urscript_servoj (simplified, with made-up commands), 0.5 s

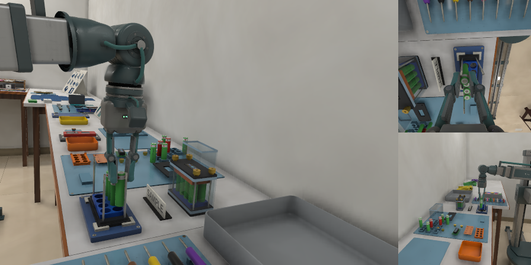R joints 76 96 34 34 0 -96 -75, 177 -509 903, 0 0 -100, 1 100 0, 17. Torso joints 586. Base. Camera -307 -379 1086, 84 -50 -19, -50 -86 9
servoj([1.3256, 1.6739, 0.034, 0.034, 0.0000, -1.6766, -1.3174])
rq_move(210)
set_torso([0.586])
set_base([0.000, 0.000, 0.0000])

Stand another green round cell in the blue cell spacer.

servoj([1.3196, 1.6667, 0.033, 0.033, 0.0003, -1.6680, -1.3113])
rq_move(225)
